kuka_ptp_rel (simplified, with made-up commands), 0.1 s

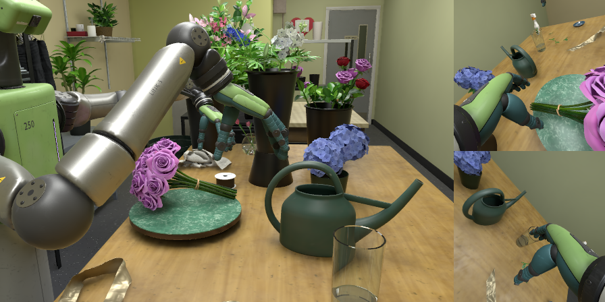R joints 82 36 -48 98 61 -100 37, 595 -171 321, 0 0 -100, 98 18 0, 96, tips 15 -12 123, 21 106 124, 4 106 125, -13 107 122, -28 104 102. L joints 69 78 -58 107 111 -62 -11, 490 301 212, -7 -26 -96, -76 64 -12, 88, tips 15 4 125, 21 -98 126, 4 -98 125, -12 -99 122, -28 -99 105. Camera 578 -861 512, -3 96 -26, 100 3 -2

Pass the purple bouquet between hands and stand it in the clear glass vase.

L: PTP_REL {A1 -1.57, A2 -0.01, A3 0.42, A4 -0.99, A5 3.94, A6 -0.54, A7 -5.93}
L: GRIP(87.7)
